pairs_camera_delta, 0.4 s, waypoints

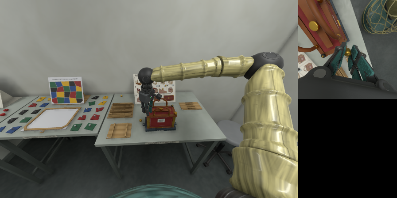R -11 72 634, 0 80 60, -62 47 -63, 17. Base. Camera 648, 0 -80 -59

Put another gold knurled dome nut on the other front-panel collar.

position x=+3 y=+13 z=+25 rotation rx=+0.0 ry=+0.1 rz=+0.0 grip=-17 | base forward=+0 left=+0 turn_left=+0.0
